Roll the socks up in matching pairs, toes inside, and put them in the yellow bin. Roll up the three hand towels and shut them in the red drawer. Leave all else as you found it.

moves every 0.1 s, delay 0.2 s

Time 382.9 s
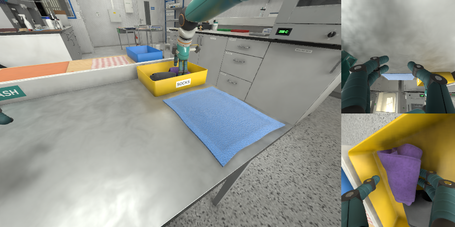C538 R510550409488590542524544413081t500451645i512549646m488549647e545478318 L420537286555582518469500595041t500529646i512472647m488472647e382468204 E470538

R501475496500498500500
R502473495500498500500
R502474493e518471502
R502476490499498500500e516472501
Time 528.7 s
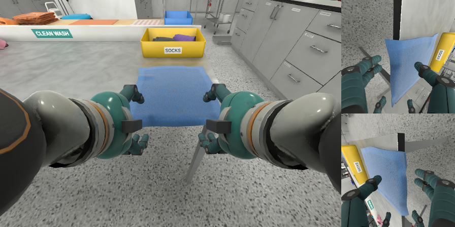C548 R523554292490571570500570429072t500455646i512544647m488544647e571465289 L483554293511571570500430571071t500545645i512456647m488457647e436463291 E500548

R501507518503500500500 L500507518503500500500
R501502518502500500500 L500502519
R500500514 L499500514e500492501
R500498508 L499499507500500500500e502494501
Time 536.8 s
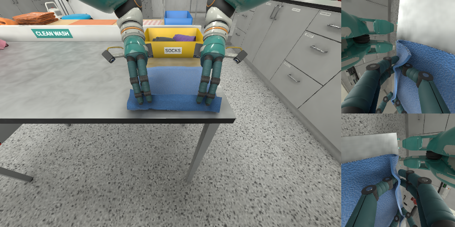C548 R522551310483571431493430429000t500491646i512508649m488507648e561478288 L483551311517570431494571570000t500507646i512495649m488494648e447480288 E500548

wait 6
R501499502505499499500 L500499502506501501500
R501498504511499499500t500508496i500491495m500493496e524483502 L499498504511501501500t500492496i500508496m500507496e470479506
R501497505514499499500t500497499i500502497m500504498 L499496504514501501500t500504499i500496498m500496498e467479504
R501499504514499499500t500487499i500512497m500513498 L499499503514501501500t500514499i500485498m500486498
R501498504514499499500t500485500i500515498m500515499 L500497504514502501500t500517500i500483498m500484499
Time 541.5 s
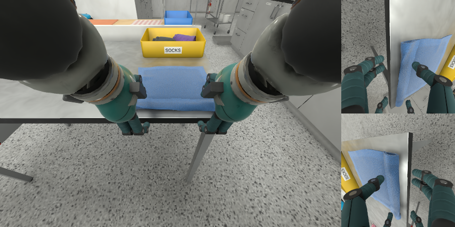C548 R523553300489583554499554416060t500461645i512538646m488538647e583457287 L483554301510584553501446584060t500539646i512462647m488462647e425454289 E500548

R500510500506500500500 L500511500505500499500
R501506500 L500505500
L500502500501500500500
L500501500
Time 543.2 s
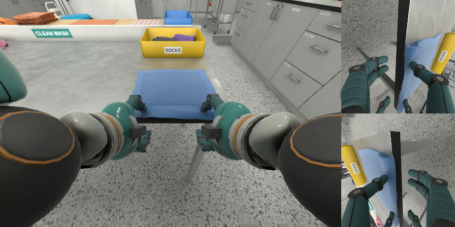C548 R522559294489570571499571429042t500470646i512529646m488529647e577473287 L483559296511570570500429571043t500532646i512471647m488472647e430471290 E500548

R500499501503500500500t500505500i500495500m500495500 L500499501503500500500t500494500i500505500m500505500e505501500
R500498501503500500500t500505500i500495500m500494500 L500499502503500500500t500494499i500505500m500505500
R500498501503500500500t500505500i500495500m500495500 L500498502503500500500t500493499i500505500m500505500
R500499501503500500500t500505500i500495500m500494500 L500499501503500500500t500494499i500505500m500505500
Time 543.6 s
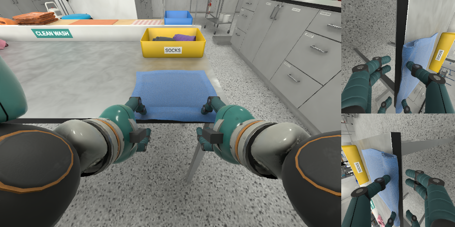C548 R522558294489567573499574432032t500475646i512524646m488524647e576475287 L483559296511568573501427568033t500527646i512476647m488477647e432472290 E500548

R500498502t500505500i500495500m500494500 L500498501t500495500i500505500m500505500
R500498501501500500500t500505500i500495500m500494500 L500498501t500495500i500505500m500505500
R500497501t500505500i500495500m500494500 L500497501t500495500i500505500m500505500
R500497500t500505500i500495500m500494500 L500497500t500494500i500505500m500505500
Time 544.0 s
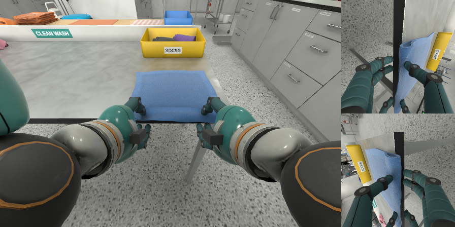C548 R522557295489564576499576436019t500481646i512518646m488517647e576476287 L483558296511564576501424565021t500520646i512483647m488483647e433473290 E500548

R500496500t500506500i500495500m500494500 L500497499t500494500i500505500m500505500
R500497500t500506500i500495500m500494500 L500497500t500494500i500506500m500505500
R500497500t500506499i500495500m500493499e497496501 L500496500t500494500i500506500m500505500
R500497500t500507499i500495500m500492499 L500497500t500493500i500506500m500506500
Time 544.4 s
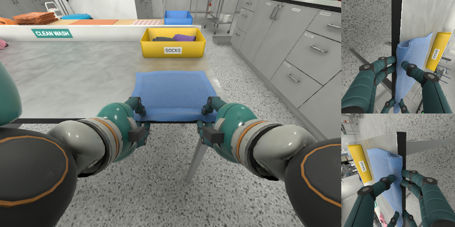C548 R522556295489564576499577436009t500486646i512512647m488511647e576475287 L483556296511564576501424565010t500515646i512488647m488488647e433472290 E500548

R500498500t500502499i500494500m500495498 L499498500t500493499i500506499m500506499
Ri500494500 Li500507499m500507499
Ri500493499 Lt500497498i500507499m500508499
R500499500t500503499i500495499m500496498 L500500501t500495498i500503499m500503499
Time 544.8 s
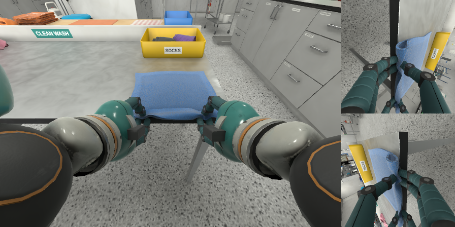C548 R522555295489564576499577436003t500489646i512508647m488509649e575474288 L483555296511564576501424565002t500512647i512493648m488492648e433471290 E500548

Rt500507498i500496498m500494498 Lt500490496i500505497m500505497
Rt500511496i500494497m500491497 Lt500487496i500506497m500506497
Rt500511495i500493496m500491496 L500500500i500507497m500507497
Rm500491496 Lt500488495i500508497m500508497
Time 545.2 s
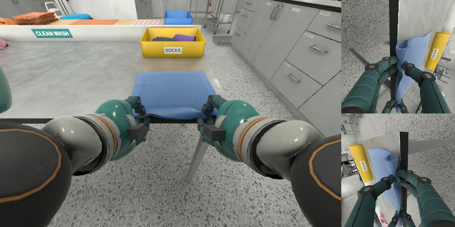C548 R522554295489564576499577436003t500487647i512505648m488509648e575473288 L483555296511564576501424565002t500512647i512494648m488493648e433470290 E500548

Rt500510496 Lt500489496i500507497m500507497
R501499501498500500500 L500499501498500500500t500488495i500508497m500508497
R501497502494500499500 L500496502495500500500i500509496m500509496
R501494504490500499500 L500493503490500500500
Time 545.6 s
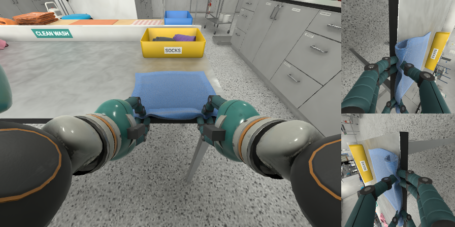C548 R522555295489564576500577436001t500489646i512506647m488507647e575473288 L483555296511565576501424565001t500511647i512493648m488492648e433470290 E500548

R501491506485500500500 L500491505485500500500t500489496i500508497m500507497
R501491507482500500500 L500491506483500500500t500489495m500508497
R501493506482500499500 L500492506482500500500t500488494i500509496m500509496
R501495506482500500500 L499494506481500500500
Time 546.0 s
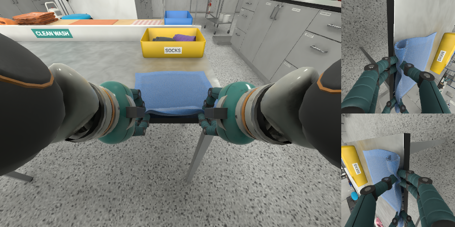C548 R523552296490576564500564423000t500489646i512506647m488507647e580464288 L483552298511576564501436577001t500510647i512493648m488492648e428462290 E500548

R500494506481500500500 L499495506481500500500t500488495
R501495506481500500500 L500495506482500500500
R501496506481500500500e497472496 L500496505482500500500
R501497506481500500500 L500497506481500500500
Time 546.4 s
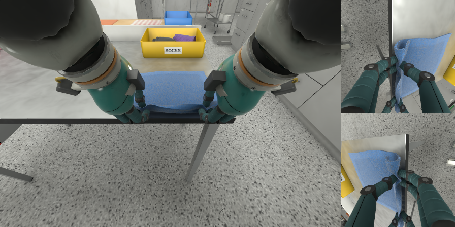C548 R523550298490591541500541409000t500490646i512507647m488508648e584450286 L483550300510591540501459591000t500510647i512493648m488492648e423448288 E500548

R501498506482500500500 L499497507481499500500
R501499506481501500500 L499498507482499500500e506490499
R501499506481501500500 L500498507482499500500e501501501
R501498506482501500500 L500499507482499500500e496513502
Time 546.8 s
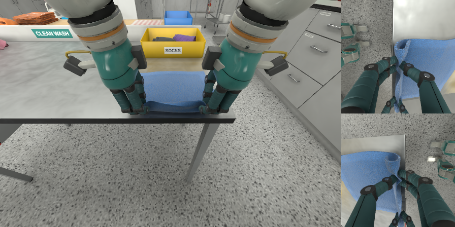C548 R523549300490598515499515401000t500490645i512507647m488508648e583440285 L483549302510598514500486599000t500510647i512493648m488492648e424439286 E500548

R501499505481501500500 L500500507482499499500e494521503
R500499505481501500500 L500499507482499499500
R500501505481501501500 L499500506481499500500
R501501506481501501500 L499500507482499500500
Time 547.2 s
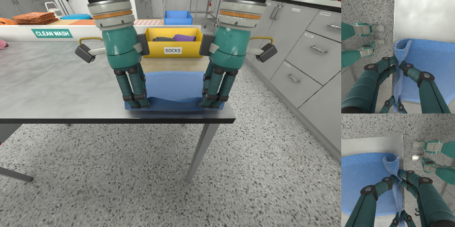C548 R523548303490599488497488401000t500491645i512507648m488508648e583444285 L484548305511599488498512599000t500509646i512493648m488491648e423443287 E500548

R501501506482502501500 L500501507482499499500
R500502506482502501500e485524505 L500503507482498499500
R501503507482502501500 L500504507482498499500
R501504508482502501500 L499504509482498499500
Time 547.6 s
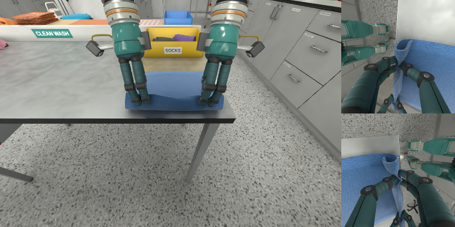C548 R523548305488593465496464407000t500491645i512507648m488508648e581455287 L483548307512593464497536593000t500509646i512493648m488491648e425456289 E500548

R501505508482502501500 L500505510483498499500
R501505508484502501500 L500506510485499499500
R501506507488502501500 L499506508488499500500
R500504504493501500500 L499504504493499500500
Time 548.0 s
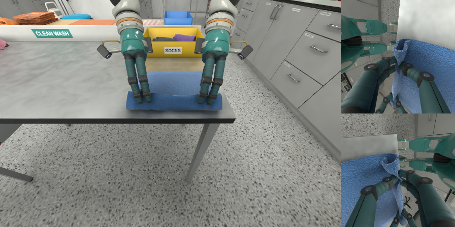C548 R523549308485578439494438422000t500492645i512507648m488509648e571469289 L484550310515578439495562578000t500508646i512492648m488491648e435470290 E500548

R500502501497500500500 L499502501497499500500
hold
hold
hold
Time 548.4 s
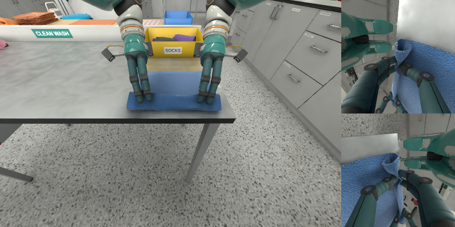C548 R523550310484572432494431428000t500492645i512507648m488509648e562478288 L483551311516571432494570572000t500508646i512492648m488491648e445480288 E500548

hold
R502500502505500499500t500506498i500492497 L499500502506501501500t500491496m500510496
R502499504511499499500t500500499i500499498m500498497 L499499504511501501500t500498497i500502497m500503497
R501497505514499499500t500489501i500510499m500509499 L498497504513501501500t500510499i500491498m500492498
R501498504514499499500t500483501i500517499m500515499 L499498503513501501500t500517499i500484498m500485498
R501498505513499499500t500483501i500517500m500516499 L499498504514501501500t500518500i500483499m500484499
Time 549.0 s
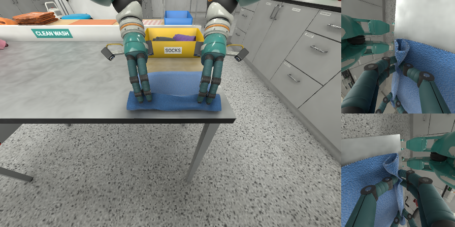C548 R523551310485575436494434425000t500492645i512508648m488509648e566474289 L483551312515575436494565576000t500508646i512492648m488491648e440475289 E500548

R500499505513499499500t500490500i500511500m500511499 L500498504514501501500t500512500i500488500m500489500
R499499505514498499500m500505500 L500499504513501501500t500504500
R499499504513498499500m500501500 L500500504513501501500i500499500m500499500
R499500504513499499500 L501500505513502500500
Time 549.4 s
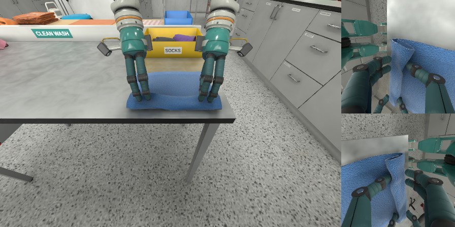C548 R523550313487588454494453412033t500474646i512524647m488524647e574465289 L483550314513588455495546588033t500526645i512476646m488476646e431466290 E500548

R500501505514499500500t500501500 L501500504513502500500
R500501505514498500500 L500501504513501500500e492483499
R500501504513498500500 L500501504514501500500
R500501503513499500500 L500501503513501501500
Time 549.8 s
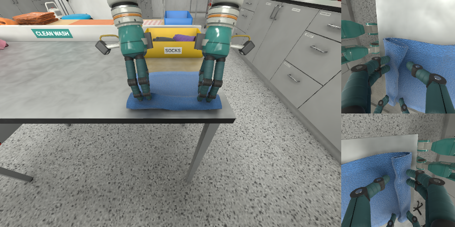C548 R523551315489595470496469405035t500473645i512525647m488525647e579459288 L483551316511595470497531595035t500527645i512475646m488475646e427460290 E500548

R500500503512499500500 L500501502512501500500
R499500502507499500500 L500501502507502500500
R499502502502499500500 L501501502
R500501502
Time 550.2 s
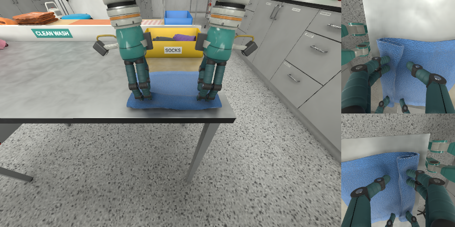C548 R523551317489599491499491400034t500474645i512525647m488525647e581453287 L483551319511599491499509600034t500526645i512475646m488475646e424453289 E500548

hold
hold
hold
R500498500501500500500 L500498500501500500500
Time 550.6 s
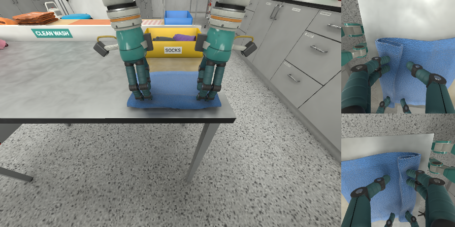C548 R523551318489599493499493400034t500474645i512525647m488525647e581453287 L483551319510599493500507600034t500526645i512475646m488475646e424453289 E500548

R500496499503500500500 L500496500503500500500
R500494499504500499500 L499493499504500500500
R500492499505500499500 L499492498505500500500
R500491499505500500500 L500492498505500500500
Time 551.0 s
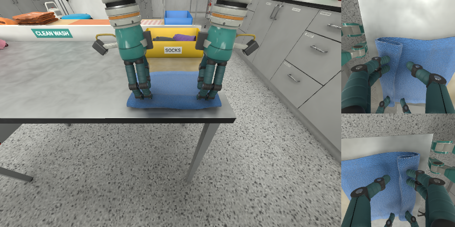C548 R523550317489599495499495400034t500474645i512525647m488525647e582452287 L484550319511599495500505600034t500526645i512475646m488475646e424452289 E500548

R500491499505500500500e501486497 L500492499505500500500
R500493499504500500500 L500493499504500500500
R499495499503499500500 L500494499503500500500
hold
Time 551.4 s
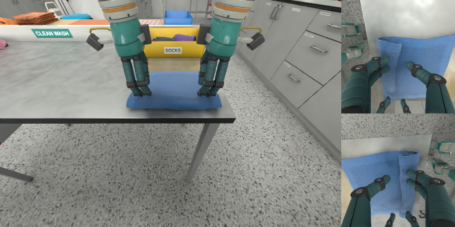C548 R523546317490599503499503400034t500474645i512525647m488525647e583447286 L483547319511599503500497600034t500526645i512475646m488475646e423447288 E500548

R500499500501500500500
hold
hold
R500498496502500500500t500496500i500504500m500504500 L500498496502500500500t500505500i500495500m500495500e502491499
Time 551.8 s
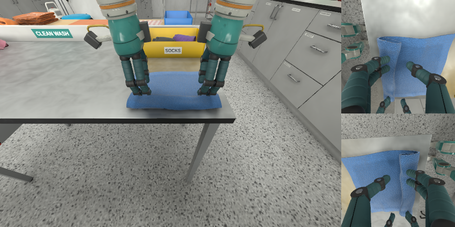C548 R523545317490599505500506400034t500474645i512525647m488525647e583445285 L483546318511599505500495600034t500526645i512475646m488475646e422445287 E500548

R500496491504500500500t500487500i500512500m500512500 L500496491505500500500t500513500i500486500m500487500e501485498
R500495486507500500500t500484500i500515500m500515500 L500495485507500500500t500515500i500484500m500485500e500483496
R500497483509500500500 L500496482508500500500i500488500
R499497483510500500500 L500497482509500500500
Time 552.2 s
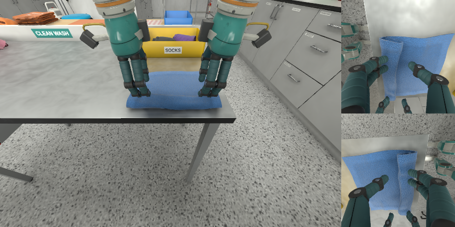C548 R523544314490599510500510400047t500467646i512531647m488531647e583442285 L483544316511599510500490600049t500534645i512468646m488468647e423441287 E500548

R500500482509500500500 L499501481509500501500
R500504482509500500500 L500504481510500501500
R500508482510500500500 L500508481510500500500
R500512485510500500500 L500512484510500500500
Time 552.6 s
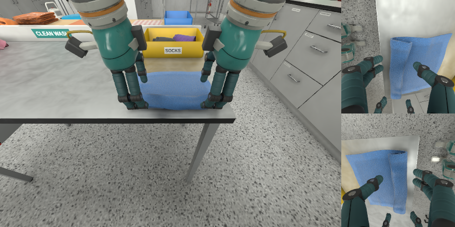C548 R523544307490597523500523403065t500458645i512540647m488540647e584438284 L483544308510597523501476597065t500542645i512459646m488460646e424436285 E500548

R499514490511500500500 L500515490510500500500
R499517495513500500500 L500517495512500500500
R500517499515500500500 L500517499514500500500
R500518499514500500500 L501518500514500500500
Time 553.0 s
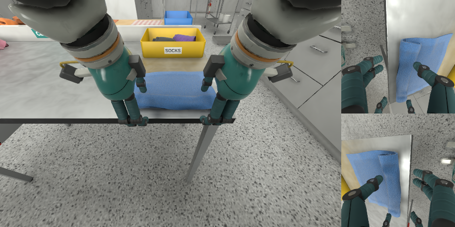C548 R523549301490592538500538408065t500458645i512541647m488540647e584444285 L483549303510592538501462592065t500542645i512459646m488460646e424442287 E500548

R500517499511500501500 L500517500512500500500
R500515500508500501500 L500515500508500499500
R500510500505500500500 L500511500505500499500
R499505500
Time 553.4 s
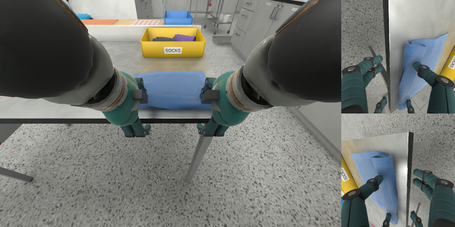C548 R523556301490584553500553415065t500458645i512541647m488541647e582458287 L483556303510584553501446584065t500542645i512459646m488460646e426455289 E500548

R500502500
hold
hold
R500501496503500500500t500504500i500496500m500496500 L500502496502500501500t500496500i500504500m500504500
R500501491506500500500t500505500i500495500m500495500 L500503491505499501500t500495500i500505500m500505500
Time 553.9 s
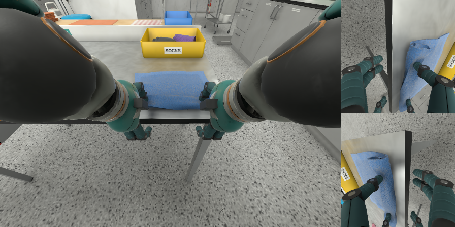C548 R523558301490582557500557418066t500458645i512541647m488541647e582462287 L483559303511581557500443582066t500542645i512459646m488460646e426460289 E500548

R500501488506501500500t500505500m500495500 L500502489506499501500i500505500m500505500
R500499489506500500500t500505500i500495500m500495500 L500500490506500500500t500495500i500505500m500505500
R500500491505500500500t500505500i500495500m500495500e492509501 L500500491506500500500t500495500i500505500m500505500
R500500492505500500500t500505500i500495500m500495500 L500500492505500500500t500495500i500505500m500505500
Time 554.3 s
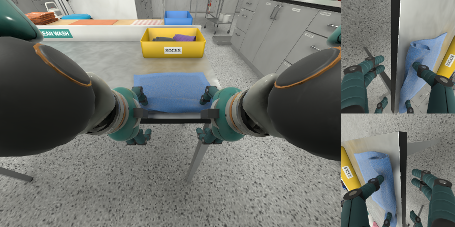C548 R523559298490578562500562422059t500461646i512537647m488537647e580466287 L483559300510578562500438578060t500540645i512463646m488463646e428463290 E500548

R500499493505500500500t500505500i500495500m500495500 L500500493504500500500t500495500i500505500m500505500
R500499494505500500500t500505500i500495500m500495500 L500499495505500500500t500495500i500505500m500505500
R500499496504500500500t500505500i500495500m500495500 L500499497504500500500t500495500i500505500m500505500
R500499498504500500500t500505500i500494500m500495500 L500499498504500500500t500495500i500505500m500505500
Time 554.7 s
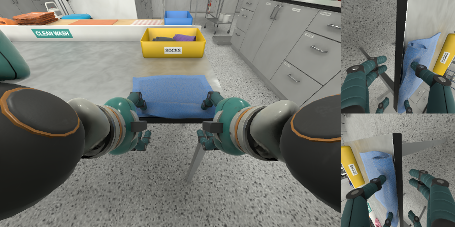C548 R523558295490573567500568426050t500465646i512532647m488532647e578470288 L483559297510573567500433574051t500536645i512468646m488468646e431468290 E500548

R499499500504500500500t500506500i500494500m500495500 L500499499504500500500t500495500i500505500m500505500
R500499501503500500500t500506500i500494500m500495500 L500499501504500500500t500495500i500505500m500505500
R500498501503500500500t500506500i500494500m500495500 L500499502503500500500t500495500i500505500m500505500
R500498501503500500500t500506500i500494500m500495500 L500499502503500500500t500495500i500505500m500505500
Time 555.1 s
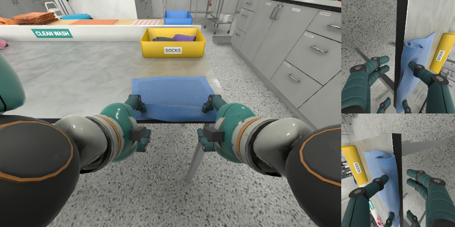C548 R523558294490568572500573431037t500471646i512525647m488526647e576473288 L483558295510568572500427569040t500531646i512474646m488474646e432471290 E500548

R500499501503500500500t500506500i500494500m500495500 L500498501503500500500t500495500i500505500m500505500
R501498502t500506500i500494500m500495500 L500498501t500495500i500505500m500505500
R500498502502500500500t500506500i500494500m500495500 L500498501501500500500t500495500i500505500m500505500
R500498501t500506500i500494500m500495500 L500498501t500495500i500505500m500505500
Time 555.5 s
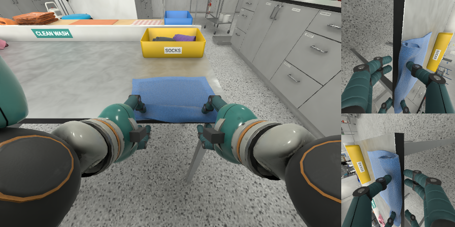C548 R523557294490565575500576435024t500478646i512519647m488520647e575474288 L483557296510565575500424565029t500526646i512479646m488480646e433472290 E500548

R500498500t500506500i500494500m500495500 L500498501t500494500i500505500m500505500
R500497501t500506500i500494500m500495500 L500497501t500494500i500505500m500505500
R500497501t500507500i500494500m500495500 L500497501t500494500i500505500m500505500
R500497500t500507499i500493499m500494500 L500497501t500494499i500505500m500505500
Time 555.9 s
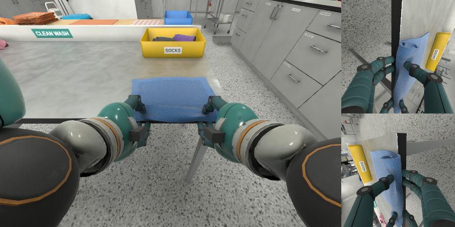C548 R523556295490564576500577436012t500484646i512512647m488515647e575474288 L483556297510564576500424564018t500520646i512485646m488485647e433472290 E500548

R500498500t500508499i500493499m500494500 Lt500494499i500505500m500505500
R500499501t500503499i500492499m500493500 L500498500t500494500i500505500m500505500
R500499501t500503498i500497499m500493499 Lt500494500i500505500m500506500
Rm500491498 Lt500493499i500506499m500506499
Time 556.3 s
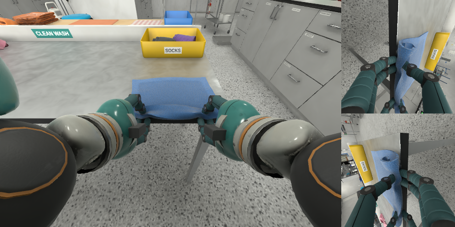C548 R523555295490564576500577436005t500487647i512509648m488511648e575473288 L483555297510564576500424564008t500515646i512490647m488490647e433470290 E500548

Rt500506498i500494498m500496498 Lt500498498i500507499m500507499
Rt500509497i500491497m500494497 Lt500495498i500503499m500506499
Rt500511496i500490496m500493496 Lt500492497i500505498m500505498
Rm500493497 Lt500488496i500506497m500506497
hold
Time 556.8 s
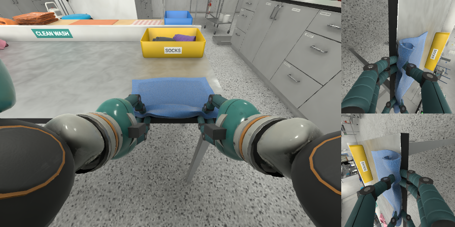C548 R523554295490564576500577436004t500487647i512509649m488508648e576473288 L483555297510564576500424565005t500515647i512492648m488494648e433470290 E500548

hold
R501497501496500499500t500510496m500492497 L499497502496500500500i500507497
R501494502491500499500t500511495i500490496 L500494503492500500500
R500491504487500500500t500512495m500491496 L500491504488500500500e490470500
R500491504484500500500 L500491504484500500500
